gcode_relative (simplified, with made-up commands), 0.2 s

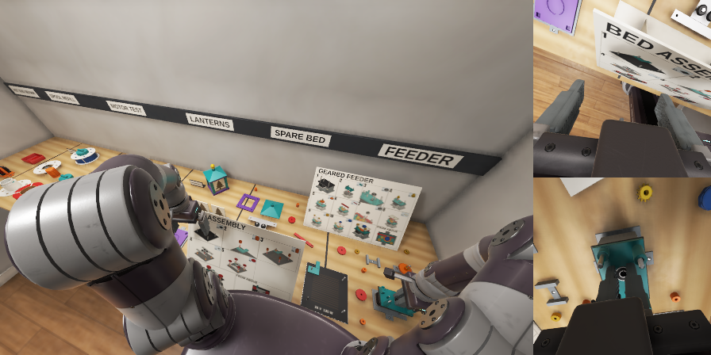R 299 -362 866, 0 -1 -100, -100 1 0, 13. L 234 350 1072, 1 1 -100, 21 -98 0, 94. Base. Camera 17 27 1584, 69 22 -69, 30 -95 0

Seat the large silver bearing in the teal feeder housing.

G4 P0
